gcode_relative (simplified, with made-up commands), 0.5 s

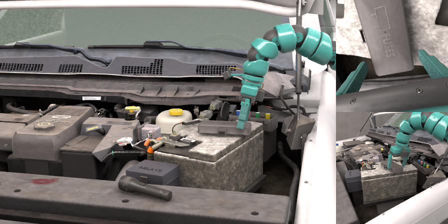R 805 -206 1167, 21 10 -97, -6 -99 -11, 101. Camera 719 1493 1657, 18 -95 -26, -98 -18 -3

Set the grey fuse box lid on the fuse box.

G91 G1 X-0.4 Y0.2 Z-0.6 A0.2 B0.2 C0.0 S71.8
